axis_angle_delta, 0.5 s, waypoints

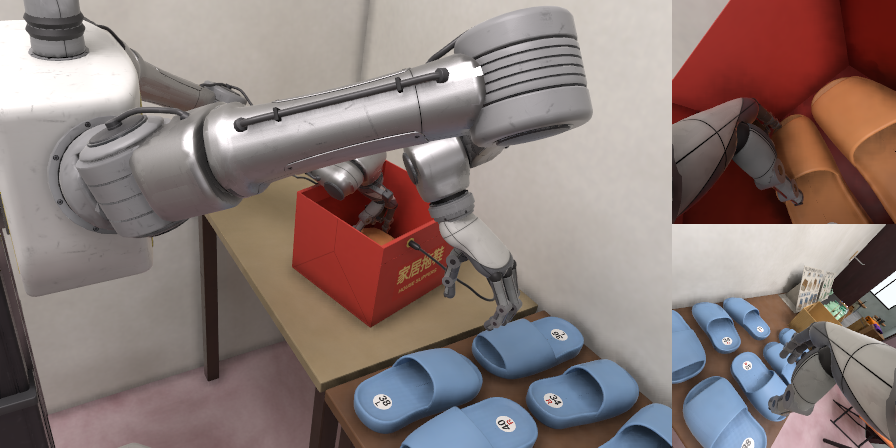R 551 -311 1039, 0 0 -100, 36 -93 0, 64, tips 12 11 134, 25 91 135, 7 91 135, -12 91 132. L 672 146 839, -22 4 -97, -94 -27 20, 70, tips 9 8 134, 16 -111 135, 7 -47 79, -11 -44 70. Base. Camera -19 -800 1619, 45 71 -55, 87 -48 9

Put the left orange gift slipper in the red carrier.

right position: 0.0 0.0 0.0; gripper: 6.4; thumb: 0.0 0.0 0.0; index: 0.0 0.0 0.0; middle: 0.0 0.0 0.0; ring: 0.0 0.0 0.0
left position: 0.1 0.0 9.0; rotation: -0.52 0.65 -0.56 0.1; gripper: 7.3; thumb: 0.0 0.2 0.0; index: 0.0 -0.3 -0.1; middle: 0.0 0.0 0.0; ring: 0.0 0.0 0.0
base: 0.0 0.0 0.0
